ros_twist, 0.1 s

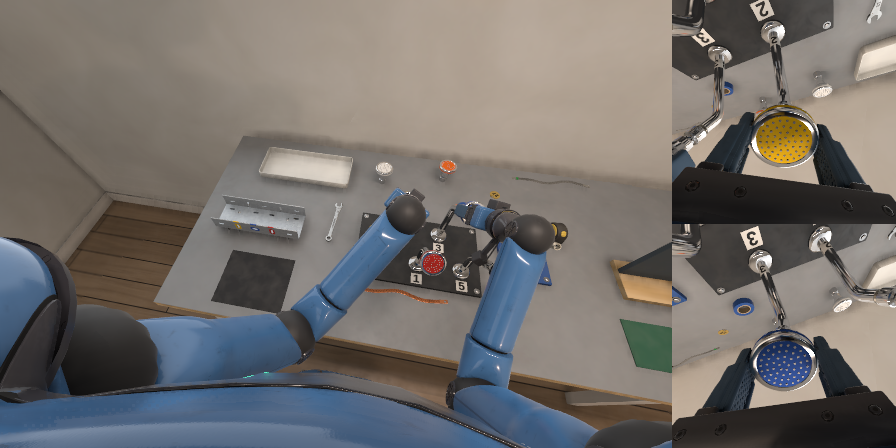R 588 -255 261, 70 13 -70, 1 98 19, 64. L 589 -86 261, 70 -12 -70, 42 86 27, 64. Base. Camera 100 13 868, 54 10 -84, 19 -98 0

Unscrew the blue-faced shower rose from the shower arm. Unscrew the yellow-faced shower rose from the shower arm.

right_twist: {linear: {x: 0.003, y: 0.001, z: 0.000}, angular: {x: -1.49, y: -0.25, z: 1.47}}
right_gripper: {position: 0.054}
left_twist: {linear: {x: 0.000, y: 0.000, z: 0.000}, angular: {x: -1.46, y: 0.25, z: 1.45}}
left_gripper: {position: 0.054}
cmd_vel: {linear: {x: 0.000, y: 0.000}, angular: {z: 0.00}}
